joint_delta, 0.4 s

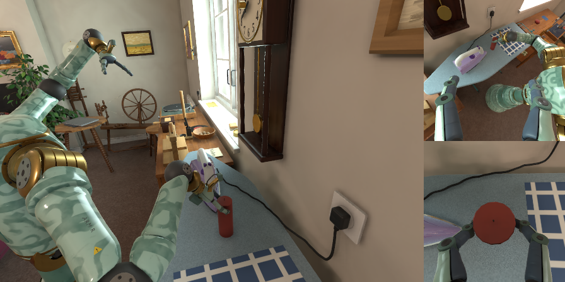R joints -28 60 32 134 -147 87 -27, 309 -400 984, 49 -42 -76, -66 -76 0, 37, tips 0 -24 96, 0 24 97. L joints 118 33 -67 76 -43 91 -110, 369 33 1335, -11 -73 -67, -98 -2 18, 83, tips 0 50 96, 0 -49 97. Torso joints 414. Camera -78 -641 1385, 75 52 -40, 54 -84 -7

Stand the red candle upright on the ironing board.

R501501501498503501499508t500495500i500505500 L500500500499500500499500
